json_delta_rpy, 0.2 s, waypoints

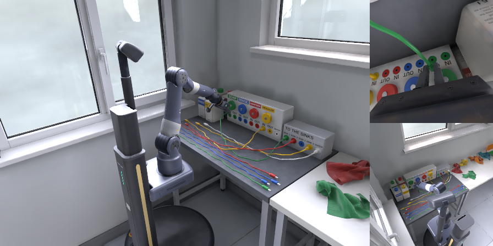R 597 79 109, 67 0 -74, 1 100 1, 14. Base. Camera -574 -1113 812, 51 75 -42, 81 -59 -6

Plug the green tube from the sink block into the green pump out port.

{"arm": {"position": {"x": 7.3, "y": -0.4, "z": -14.4}, "rotation": {"roll": -0.1, "pitch": -0.2, "yaw": -0.3}, "grip": 0.00}, "base": {"forward": 0.1, "left": 0.0, "turn_left": 0.0}}
